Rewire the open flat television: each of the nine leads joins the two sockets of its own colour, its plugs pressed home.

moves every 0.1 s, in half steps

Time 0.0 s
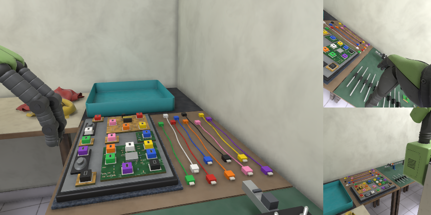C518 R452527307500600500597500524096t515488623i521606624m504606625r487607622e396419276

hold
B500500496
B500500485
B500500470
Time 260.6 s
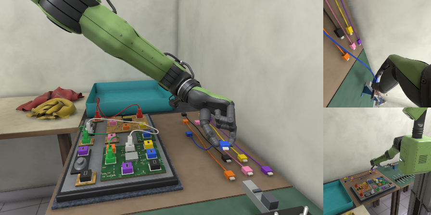C518 R533557358502559419600495499007t514532624i515563626m507545563r490543556e455485366

R480498519503508494500
R461496540508516487500
R439492556516520476500
R423490566524520468500t500509498i502490497
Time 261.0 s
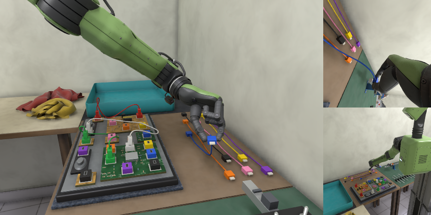C518 R527557364500563422599489491007t514532624i515563626m507545563r490543556e454486364

R417490569533516463500t500511497i502488496
R417490567541514461500t500513496i502487495
R422490561545514461500t501515495i502486495
R429490557549516466500t503517494i503484494
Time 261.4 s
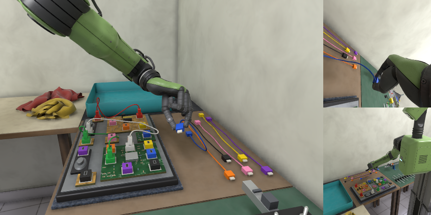C518 R508555381514582444589465471006t513532624i515562625m507545563r490543556e452486356

R434494553550518470500t503519494i503482494
R436494552552522472500
R438494550551528474500t503518494
R439496548549530478500
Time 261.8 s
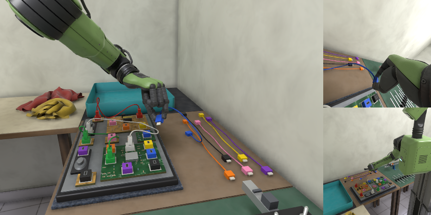C518 R495553393527593474574463444006t513533624i515562625m507545563r490543556e449488353

R439498548548532480500
R440498550548534482500t502512496i502487496
R442506553547538486500t502508498i501492498
R444518553544540492500
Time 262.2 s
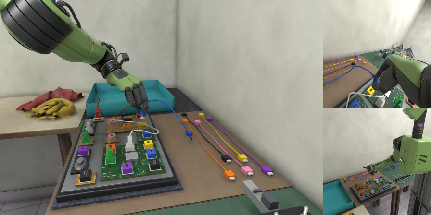C518 R483553404536593500552480417006t514532624i515562625m507545563r490543556e443495355

R459532548535540496500
R477544539525536498500
R492546525512526502500
R502538513504516503500
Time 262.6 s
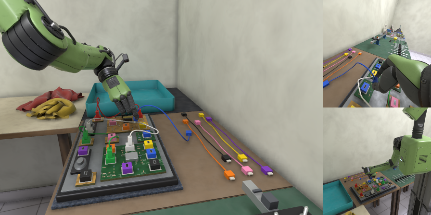C518 R477562413539592508528496404007t514532624i515563626m507545563r490543556e436503364

R503524505502508502500
R502514500500504502500
R500506500
hold
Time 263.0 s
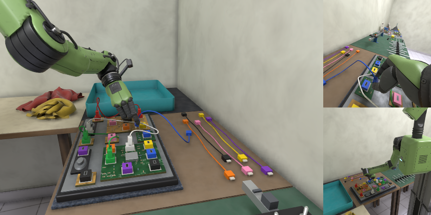C518 R478565413538592506524497403007t514532624i515563626m507545563r490543556e435504367

hold
hold
R520506503503506494500
R539512507506510491500
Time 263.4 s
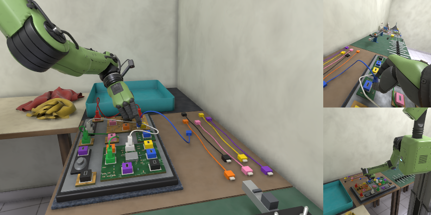C518 R480566414540591507521498402007t514532624i515563626m507545563r490543556e435504368

R541516509505506495500
R531516508
R517514505
R508510501500500502500
